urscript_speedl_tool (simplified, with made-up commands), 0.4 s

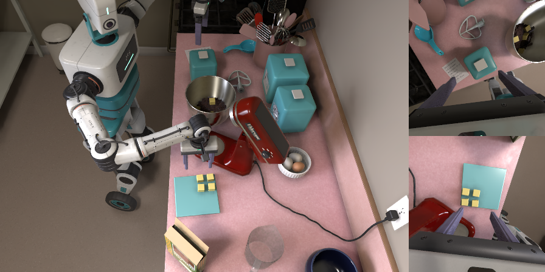R 10 1067 601, 0 100 1, -100 0 -9, 81. L 17 918 1213, 0 100 0, -21 0 -98, 128. Base. Camera 1186, 3 82 57, 100 -3 0

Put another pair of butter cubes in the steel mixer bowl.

right: speedl(in_tool([0.113, -0.071, 0.138, 0.00, 0.00, 0.00]), a=5)
right: rq_move(94)
left: speedl(in_tool([0.000, 0.000, 0.000, 0.00, 0.00, 0.00]), a=5)
left: rq_move(0)
set_base([0.000, 0.000, 0.000])
